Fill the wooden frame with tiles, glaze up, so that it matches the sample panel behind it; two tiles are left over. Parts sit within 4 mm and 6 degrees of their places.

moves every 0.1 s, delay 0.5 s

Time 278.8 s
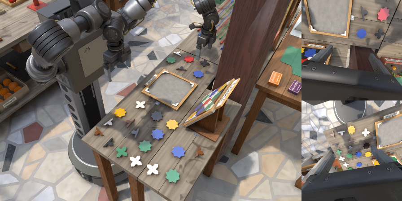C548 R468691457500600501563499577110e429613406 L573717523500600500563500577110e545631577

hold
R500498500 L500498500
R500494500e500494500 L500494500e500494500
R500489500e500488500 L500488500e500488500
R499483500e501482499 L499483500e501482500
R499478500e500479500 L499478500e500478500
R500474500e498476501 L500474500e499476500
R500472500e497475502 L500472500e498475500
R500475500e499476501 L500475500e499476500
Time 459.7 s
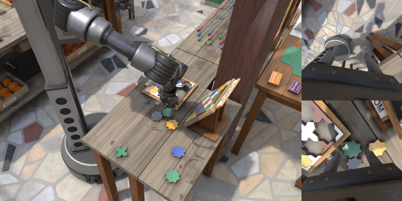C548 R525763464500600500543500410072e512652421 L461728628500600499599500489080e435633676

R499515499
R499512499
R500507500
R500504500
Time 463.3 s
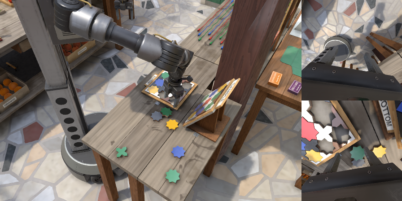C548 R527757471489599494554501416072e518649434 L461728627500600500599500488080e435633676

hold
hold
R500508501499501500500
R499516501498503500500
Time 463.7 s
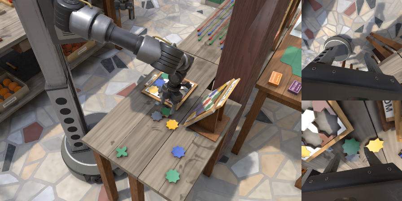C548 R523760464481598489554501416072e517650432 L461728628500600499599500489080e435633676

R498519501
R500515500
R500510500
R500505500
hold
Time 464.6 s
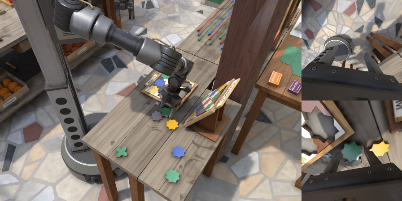C548 R523767464480597488552500415072e516656436 L461728628500600499599500488080e435633676

hold
R499498500
R499487499
R501476501
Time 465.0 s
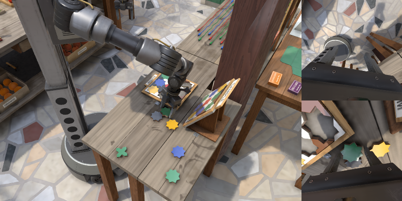C548 R523768464480597488552500415068e516656436 L461728628500600499599500488080e435633676

R506476509501500498500
R510482520502500496500
R516491530504499494500
R521497536506499492500
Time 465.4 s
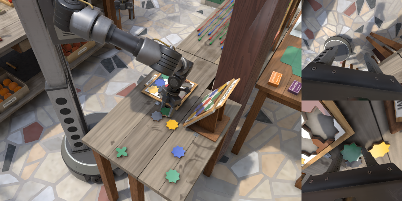C548 R523767464480597488552500415060e516656436 L461728628500600499599500488080e435633676

R521503535507500490500
R517507530506500490500
R511510520505500492500
R507511512503500495500
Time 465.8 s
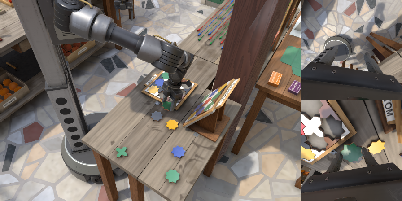C548 R525759469484598490552500415060e517650435 L461728627500600500599500489080e435633676

R503507504502500497500
hold
hold
R500500500
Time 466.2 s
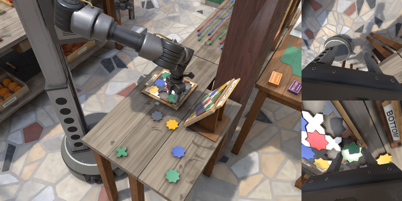C548 R533760483497600498553500415060e518651440 L461728628500600499599500488080e435633676

hold
hold
R500501500
R500502500
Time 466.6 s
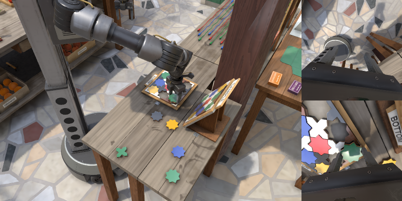C548 R535763484500600500553500415060e517654441 L461728628500600499599500488080e435633676

R500504501
R500504501
R500504500
R500503500
R500503500
R500502500
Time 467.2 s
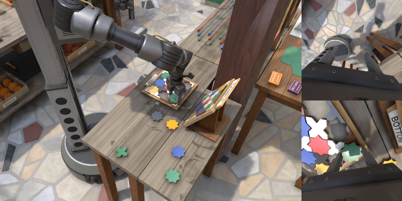C548 R535763484500600500553500415060e517654441 L461728628500600499599500488080e435633676

hold
hold
R499500500500499500510
R499500500500499500507
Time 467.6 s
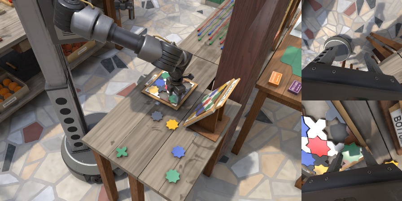C548 R535765485500600500553500415060e517655442 L461728628500600499599500488080e435633676

hold
R500500499
R500499499
R500493500e503492500
R500485498500501500500
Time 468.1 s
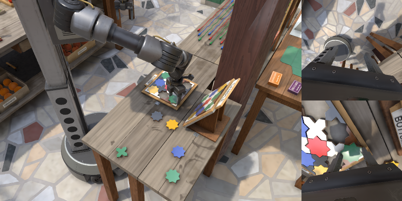C548 R535766485500600500553500415062e517656442 L461728628500600499599500488080e435633676

R499479488500505500500
R497479474500510499506
R495484459500516498500
R493491447500521497500
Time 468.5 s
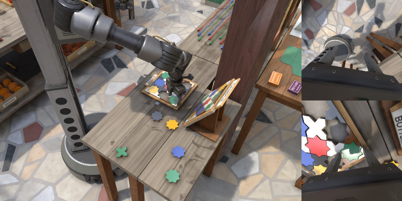C548 R535766484500600500554500416067e517656442 L461728628500600499599500488080e435633676

R493497442500524496500
R493502443501525496500
R494509449501525496500
R496513458501524497500
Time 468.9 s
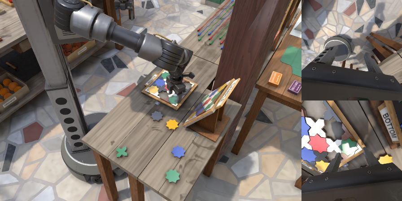C548 R534758480501600500548500412067e517650435 L461728628500600499599500488080e435633676

R497516471501518498500
R498516483501511498500
R499510493
hold
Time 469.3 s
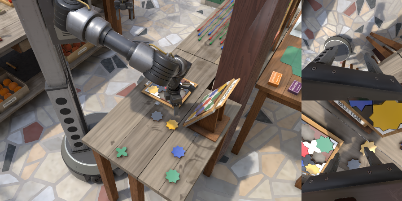C548 R531756458506600499517498402073e509648414 L461728627500600499599500488080e435633676

R501500500500500500500
hold
hold
R500506501
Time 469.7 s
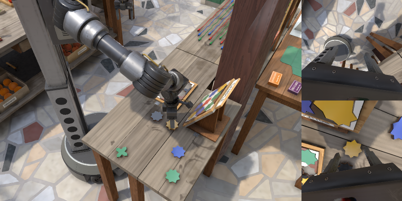C548 R530762445509600499491500400073e502651405 L461728627500600500599500489080e435633676

R500512501e502506506
R499515501e502507507
R499512501
R499508500
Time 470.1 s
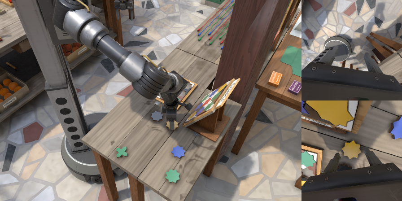C548 R530763444510600499490500400073e502652405 L461728628500600499599500489080e435633676

R500504500
hold
hold
R500500500500501500475
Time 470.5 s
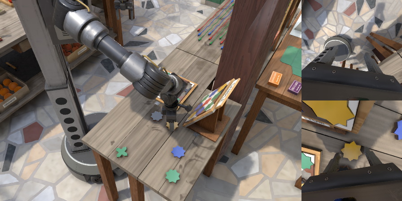C548 R530767444510600499490500400073e503654407 L461728627500600500599500488080e435633676

hold
hold
hold
R500498500
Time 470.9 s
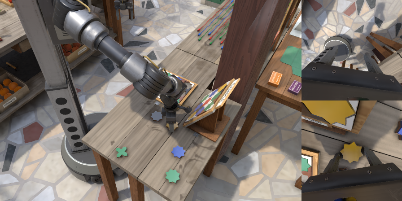C548 R530769444510600499490500400073e503655408 L461728627500600500599500488080e435633676

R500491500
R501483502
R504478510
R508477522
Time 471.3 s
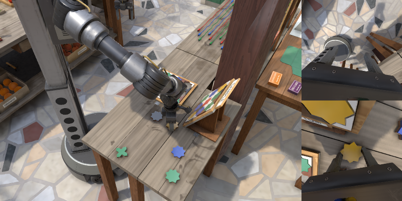C548 R530769444510600499489500401060e503655408 L461728628500600499599500488080e435633676

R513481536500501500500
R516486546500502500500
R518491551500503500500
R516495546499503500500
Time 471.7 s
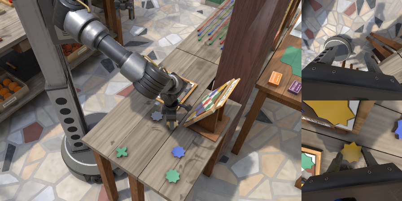C548 R530765445510600499489500401061e503653406 L461728627500600500599500488080e435633676

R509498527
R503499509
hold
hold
